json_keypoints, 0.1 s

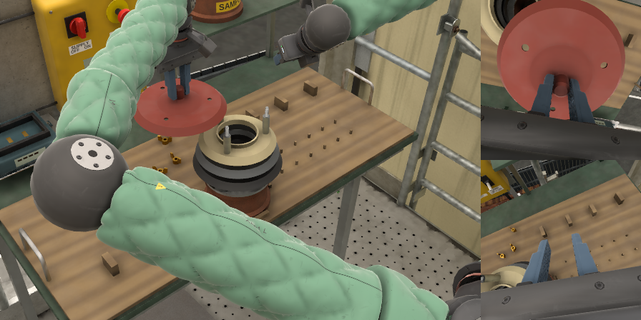R 779 -80 328, 68 -15 -72, -21 -98 0, 31. L 807 198 340, 0 -1 -100, 0 100 -1, 21. Base. Camera -58 746 1043, 58 -48 -66, -63 -78 1
{"right": {"points": [697.3, -62.1, 413.8, 784.6, -55.4, 327.9, 773.7, -105.1, 328.0]}, "left": {"points": [806.5, 198.2, 460.3, 806.9, 218.2, 340.2, 806.8, 176.9, 340.4]}, "base": [0.0, 0.0, 0.000]}

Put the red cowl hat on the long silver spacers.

{"right": {"points": [726.5, -110.5, 416.1, 813.1, -98.5, 330.1, 805.2, -148.8, 330.2]}, "left": {"points": [778.9, 155.3, 476.4, 779.1, 164.4, 356.4, 779.0, 144.4, 356.5]}, "base": [0.1, 0.0, 0.000]}
